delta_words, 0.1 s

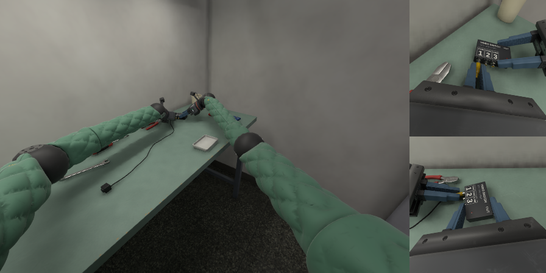R -146 417 1030, -82 54 19, 23 1 97, 55. L -212 424 987, 18 54 82, 98 0 -22, 10. Camera 443, 0 49 87, 100 0 0

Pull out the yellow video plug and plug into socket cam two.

R right 1 away 4 cw 2 close 10 L left 2 near 8 tipaway 0 close 10
